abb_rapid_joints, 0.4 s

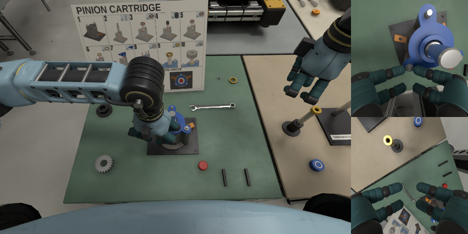R joints 93 78 -76 126 101 -103 -100, 371 -296 216, 1 0 -100, -86 51 0, 22, tips 19 -19 109, 19 19 109, -19 19 109, -19 -19 109. L joints 79 31 -86 128 -98 94 -7, 310 46 102, 0 0 -100, -24 -97 0, 12, tips 19 14 109, 19 -15 109, -19 -13 109, -19 14 109. Torso joints 661. Base. Camera 119 -3 544, 49 -1 -87, -3 -100 0
T_ROB_R: MoveAbsJ [93.3,78.2,-75.8,125.6,100.7,-103.2,-100.5], vmax, fine, tool0;
T_ROB_R: g_MoveTo 21.7;
T_ROB_R: Set_thumb [18.7,-18.8,108.9];
T_ROB_R: Set_index [18.6,19.1,109.3];
T_ROB_R: Set_middle [-18.6,19.1,109.3];
T_ROB_R: Set_ring [-18.6,-18.9,109.3];
T_ROB_L: MoveAbsJ [79.4,30.7,-86.4,128.1,-98.2,94.1,-6.8], vmax, fine, tool0;
T_ROB_L: g_MoveTo 11.8;
T_ROB_L: Set_thumb [18.6,13.5,108.7];
T_ROB_L: Set_index [18.6,-14.5,109.3];
T_ROB_L: Set_middle [-18.6,-13.2,108.5];
T_ROB_L: Set_ring [-18.6,13.5,108.8];
Set_torso [661.0];
Set_base [0.0,0.0,0.0];

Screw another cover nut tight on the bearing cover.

T_ROB_R: g_MoveTo 21.2;
T_ROB_R: Set_thumb [18.7,-18.6,109.4];
T_ROB_R: Set_index [18.6,19.0,109.4];
T_ROB_R: Set_middle [-18.6,19.0,109.4];
T_ROB_R: Set_ring [-18.6,-18.8,109.4];
T_ROB_L: MoveAbsJ [78.7,29.7,-86.0,127.6,-98.7,94.6,6.9], vmax, fine, tool0;
T_ROB_L: g_MoveTo 11.6;
T_ROB_L: Set_thumb [18.6,13.4,108.7];
T_ROB_L: Set_index [18.6,-14.9,109.2];
T_ROB_L: Set_middle [-18.6,-14.1,109.5];
T_ROB_L: Set_ring [-18.6,14.1,109.2];
